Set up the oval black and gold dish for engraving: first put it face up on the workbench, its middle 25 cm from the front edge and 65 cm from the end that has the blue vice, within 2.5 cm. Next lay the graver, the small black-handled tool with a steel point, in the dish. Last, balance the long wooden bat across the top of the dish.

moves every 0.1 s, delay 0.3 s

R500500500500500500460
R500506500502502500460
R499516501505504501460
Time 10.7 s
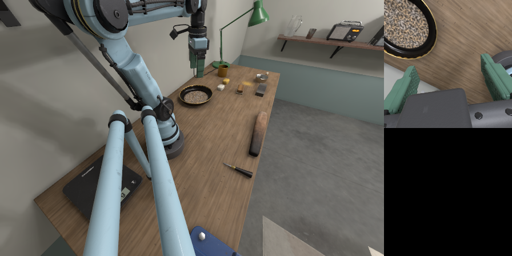C546 R508561391500600500526500403094

R499529502509507501460
R499540503512509501460
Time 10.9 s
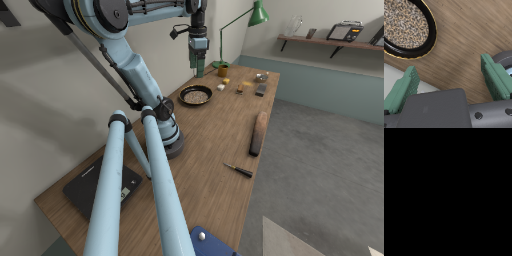C546 R508561391500600500525500403094

R498546503514510501462
R498549503515511502500
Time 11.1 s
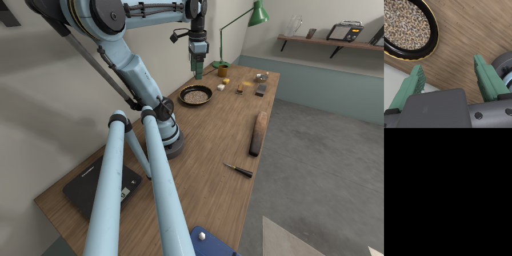C546 R508565391499600505522505403068

R498548503515512502500
R499546503514511501500
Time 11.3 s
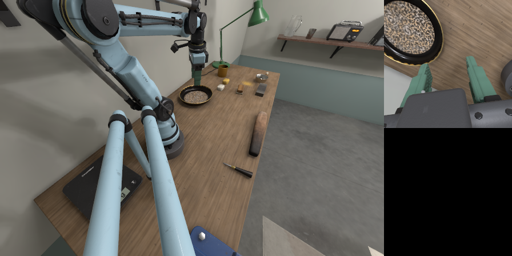C546 R507577392500599516513516402039

R499537502511509501500
R499526501508506501500
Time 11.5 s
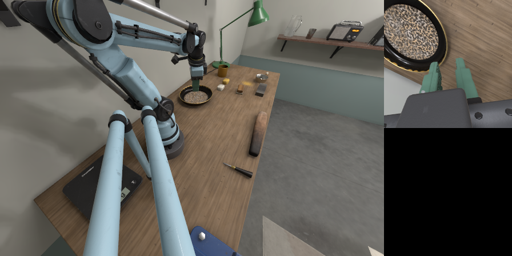C546 R507584393500597524507524403022

R500515500505504501500
hold
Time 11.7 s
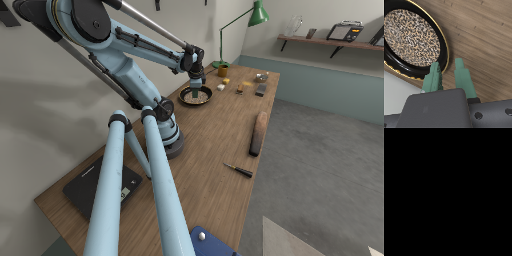C546 R507594393501594533500533406022

R500501500
hold
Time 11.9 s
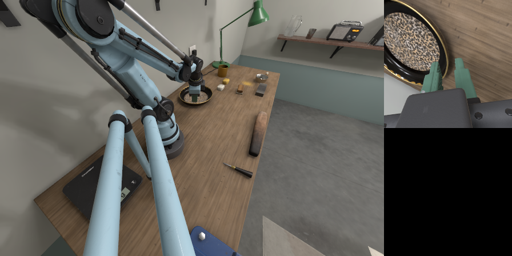C546 R506599393502592539495539408022

hold
R499510506
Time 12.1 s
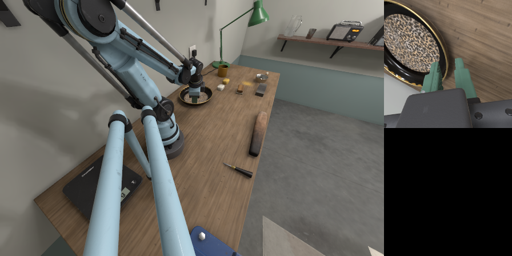C546 R506599393502592539495539408022

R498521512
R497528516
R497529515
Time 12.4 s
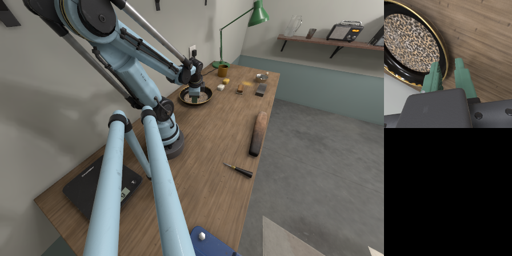C546 R506600394502592539495539408022

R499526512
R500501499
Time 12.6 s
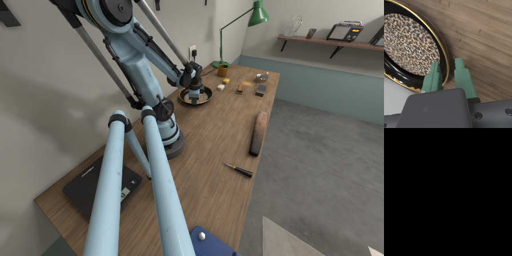C546 R506604397502592539495539408022

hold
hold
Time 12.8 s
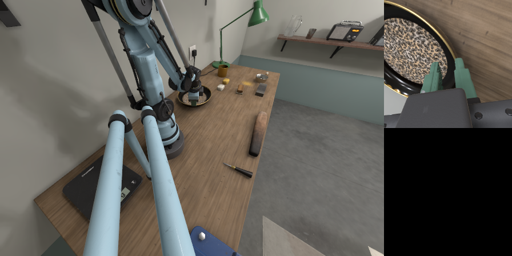C546 R506607399502592539495539408022

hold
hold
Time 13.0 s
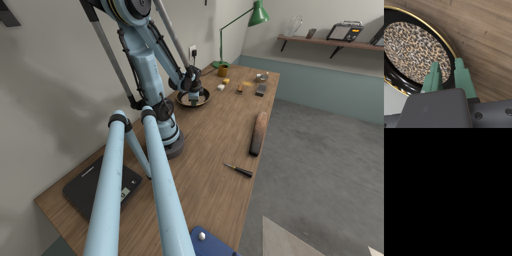C546 R506608398502592539495539408022

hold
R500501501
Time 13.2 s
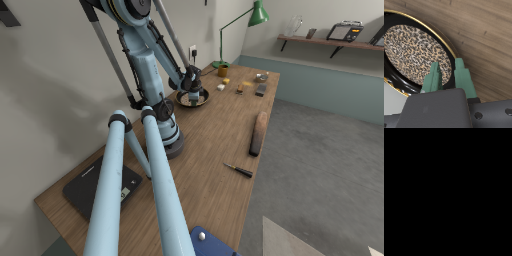C546 R506608398502592538495538408023

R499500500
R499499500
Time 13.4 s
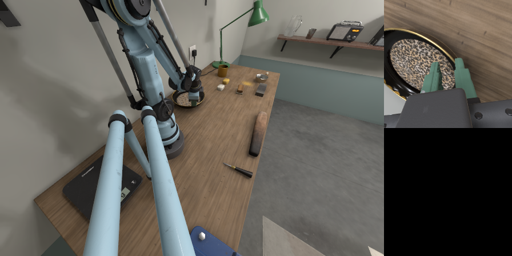C546 R506608398502592538495538408022

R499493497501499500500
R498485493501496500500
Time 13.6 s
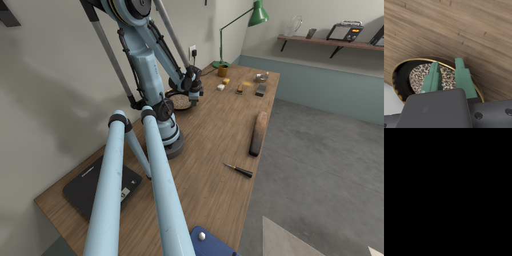C546 R506608398502592538495538408023

R497483490500491500500
R495487489500485500500
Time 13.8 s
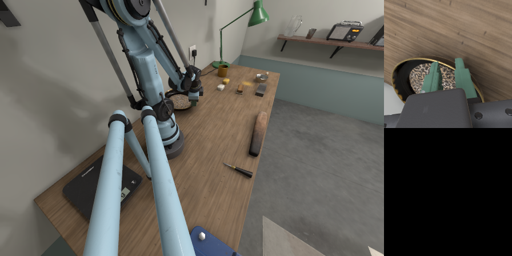C546 R506607398502592539495539408023

R494492489500481500500
R494495489500480500500
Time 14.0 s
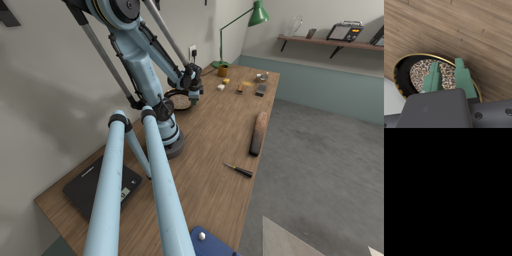C546 R505604396500592539498539408022

R495496490500480500500
R494496490501480500500
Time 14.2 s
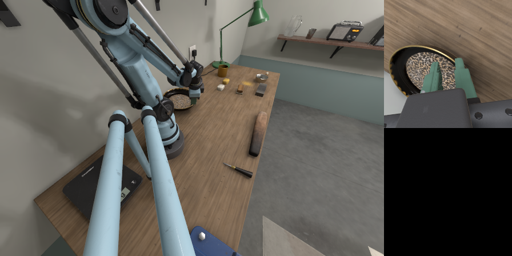C546 R504601394494592539513539409022

R494497491501481500500
R495497491500482500500
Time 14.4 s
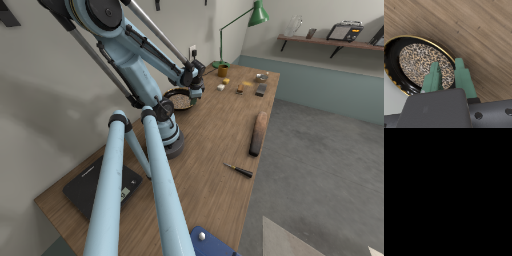C546 R503601392490592538522539411022

R496497492500485500500
R497498494500489500500
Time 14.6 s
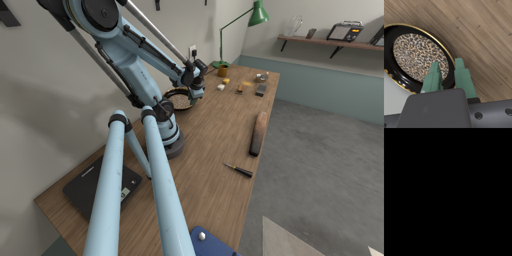C546 R501600389484592537537540416022

R498499497500494500500
hold
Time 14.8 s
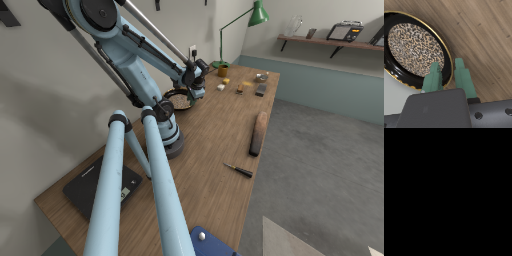C546 R501599388481592535545540420022

hold
R497511504499500500500
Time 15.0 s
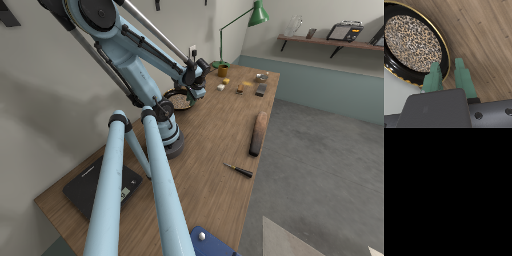C546 R500599387478592534551540424022

R495522508
R493528510
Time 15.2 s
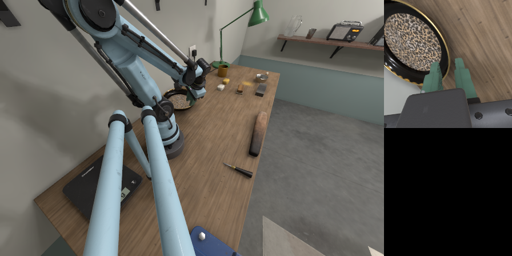C546 R500599387478592534551540424022

R493529510
R494526509
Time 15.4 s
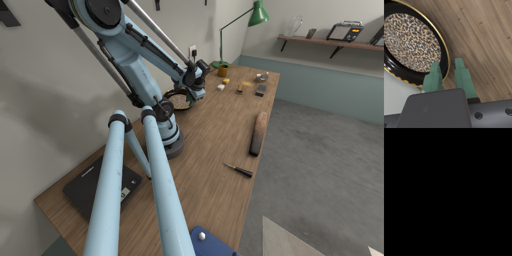C546 R499603389478592533551539423022

R495520507
R497511504
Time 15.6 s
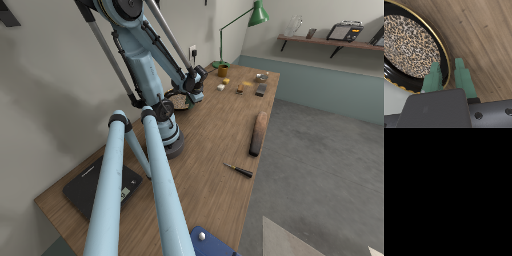C546 R498609391478592533551539423022

R499504501
hold
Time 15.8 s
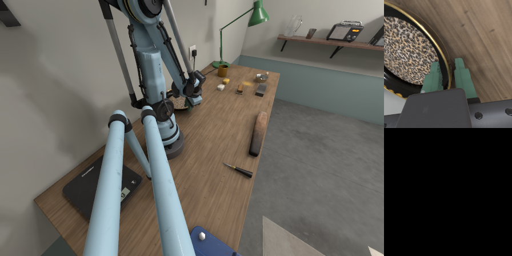C546 R497613392478592533551539423022

R500500500500499500478
R500500500
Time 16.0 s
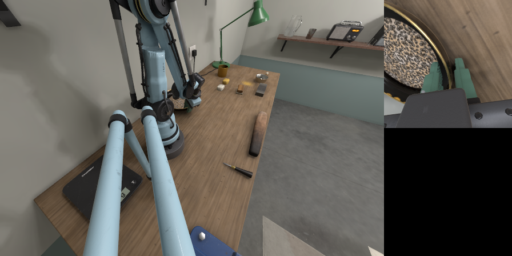C546 R496614393478592533551539423022

R500500500500500500500
hold
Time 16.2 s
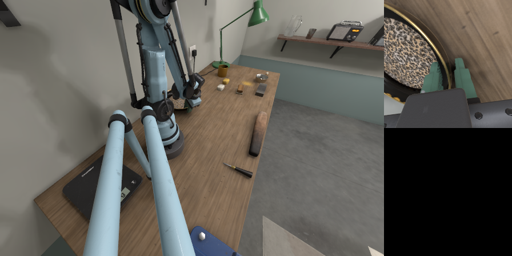C546 R496614393478592533551539423022

hold
hold
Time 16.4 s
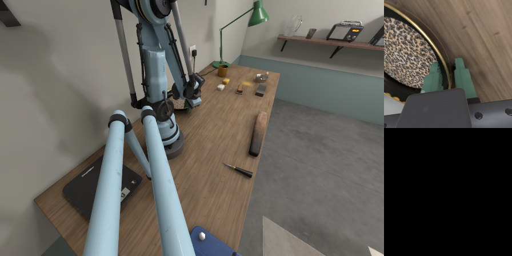C546 R496614393478592533551539424022

hold
hold
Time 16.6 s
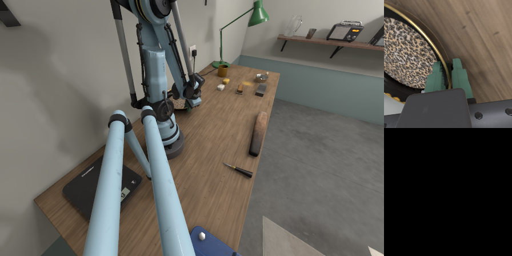C546 R497615392479592532551539423008

hold
hold
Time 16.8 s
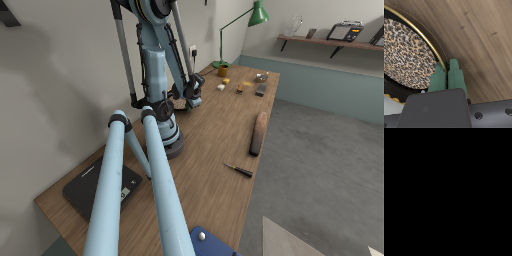C546 R497615392479592532551539423008

R499488502
R500475501
R502466496501501501500
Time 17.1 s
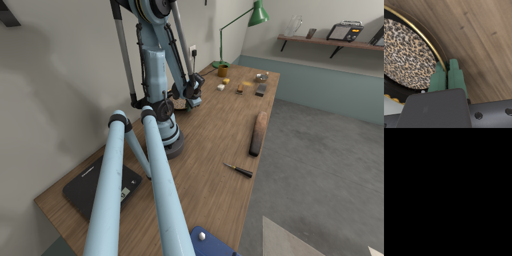C546 R497615392479592532551538423007

R506464490502503501500
R515475476502509501500
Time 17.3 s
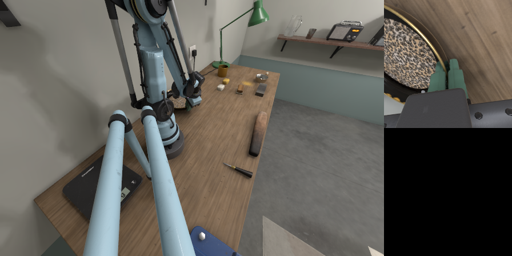C546 R497610392479593531551538423009

R524487463501514500500
R530496455501517500500
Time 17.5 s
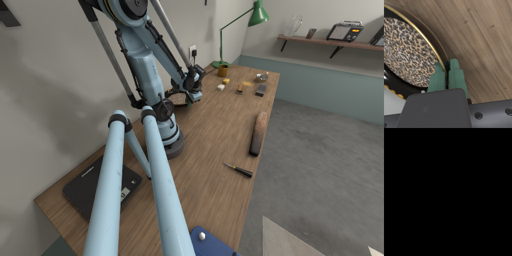C546 R497605391479593531550538422009

R531499453501517500500
R532500453500517500500
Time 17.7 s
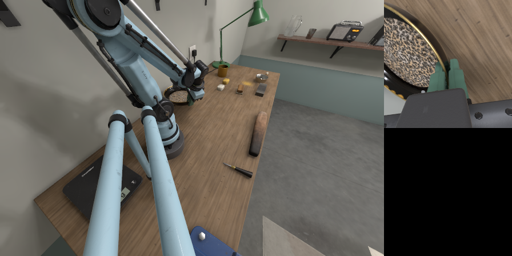C546 R501600385481592534544538419009

R532500452500517500500
R532500452500517500500
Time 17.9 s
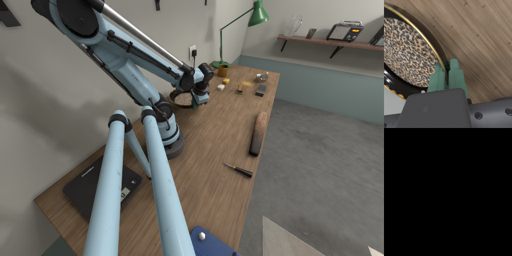C546 R509600374487592536532539414009

R531501453500517500500
R530505456500516500500
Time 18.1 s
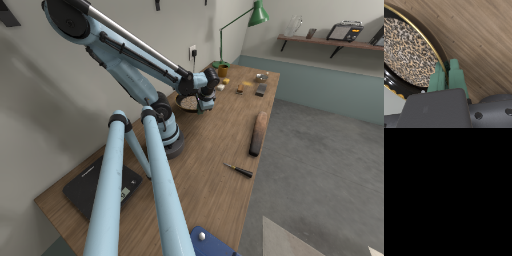C546 R514600367490592537524538411009

R526510461501514500500
R517515475501509500500
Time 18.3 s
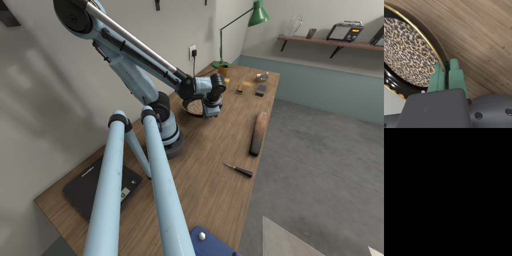C546 R520600357495592538513538409009

R508517488501504500500
R502512497
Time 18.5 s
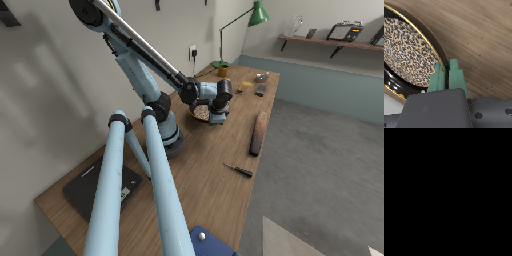C546 R526601348499593538503538408009

hold
hold
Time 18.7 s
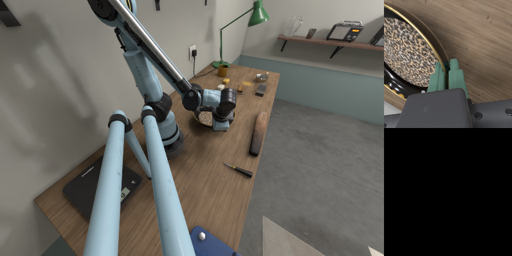C546 R529606343501593538498538407009

hold
R501507500
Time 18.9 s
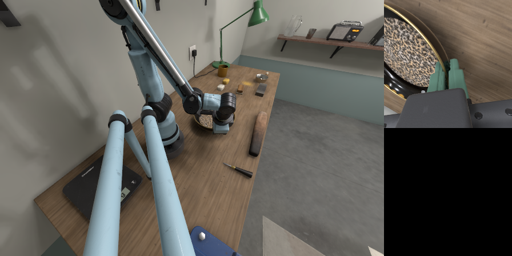C546 R529607343501593538498538407009

R501514500502501500500
R500517501
R500516501501500500515
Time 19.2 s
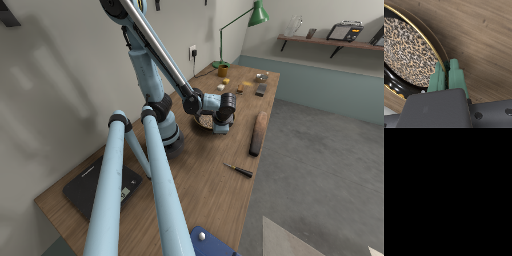C546 R529607343501593538498538407009

R500510500
hold
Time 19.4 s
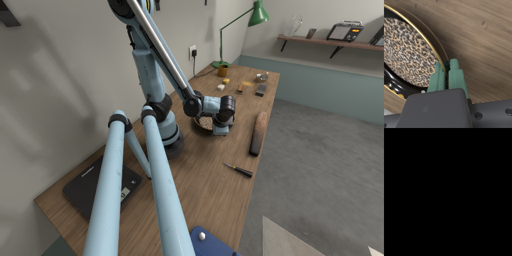C546 R529610343501592538498538408009

R499500500
hold
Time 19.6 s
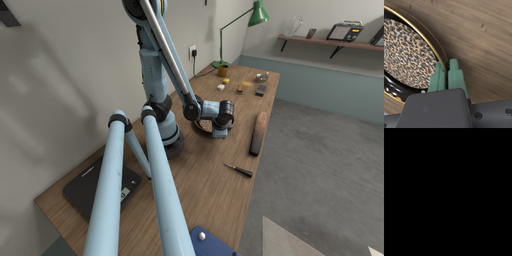C546 R529614343501592538497538408008

R500500500
hold
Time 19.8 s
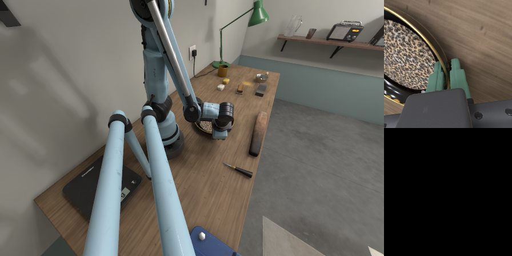C546 R529615343501592538498538408019

hold
R500490496
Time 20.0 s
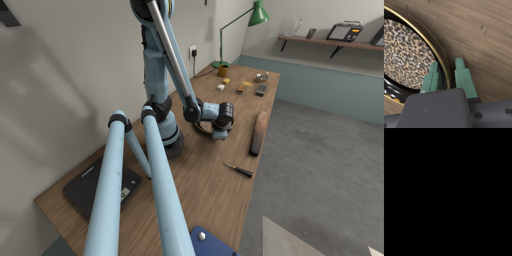C546 R529615343501592539498539408024

R501480490499501501517
R505474480497504501500
R510475470495507501500
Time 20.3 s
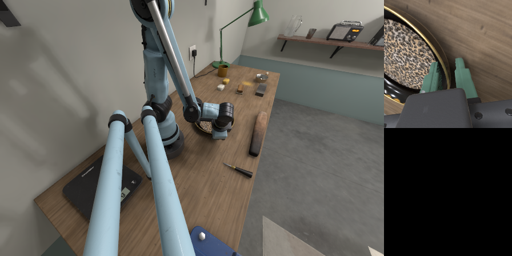C546 R529614343501592539498539408024

R514482464492510502500
R517491461489513503500
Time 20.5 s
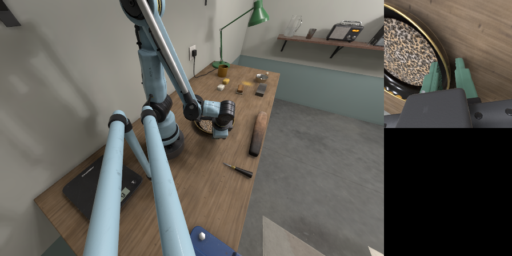C546 R529611342501592538497538408024

R520496461488514503500
R520497460488514503500
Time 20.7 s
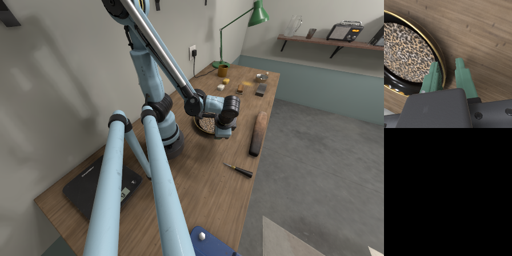C546 R531605336502593536493536407030

R520498460488514503500
R519498461489514503500
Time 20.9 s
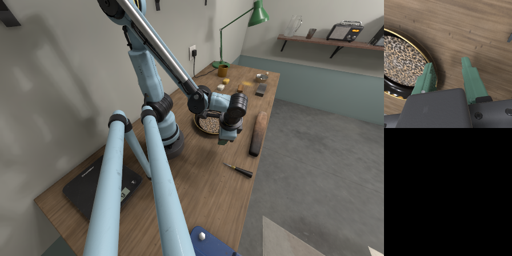C546 R535603326503596527481527405041

R518497463489514503500
R516497467490512502500
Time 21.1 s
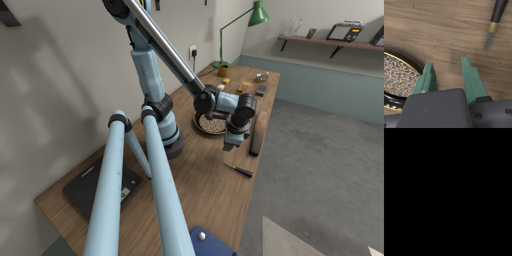C546 R538603320503598521474520406041

R513498474492509502500
R509499482494507501500
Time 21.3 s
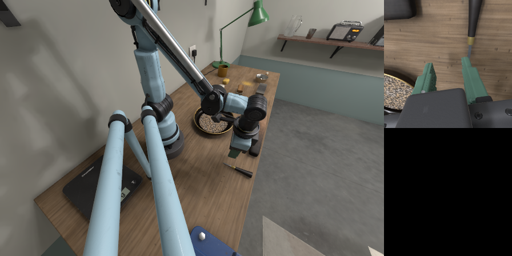C546 R542602312502599513464512407041

R504499491
hold
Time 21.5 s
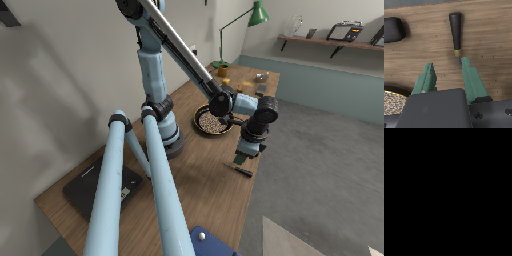C546 R546601305501600505456505410041

R500500500
hold
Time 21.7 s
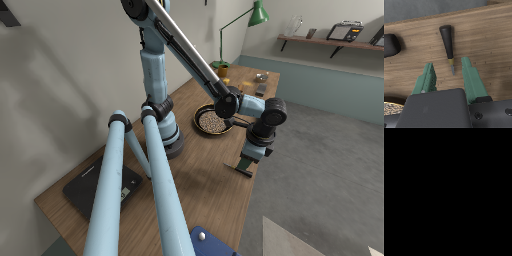C546 R548601301500600501451501413041

hold
R504510499
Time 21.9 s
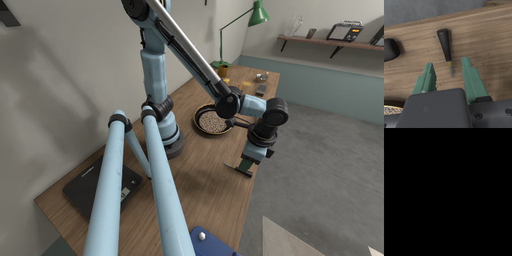C546 R548601300500600500450500413041

R507521498
R507528498
R505529498
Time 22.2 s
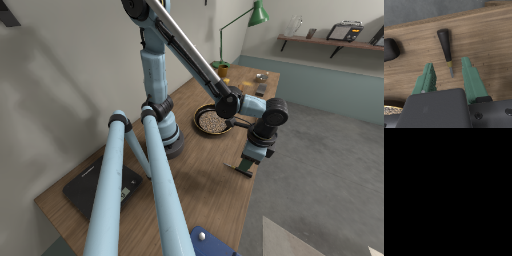C546 R548601300500600500450500413041

R503525499
R501520500
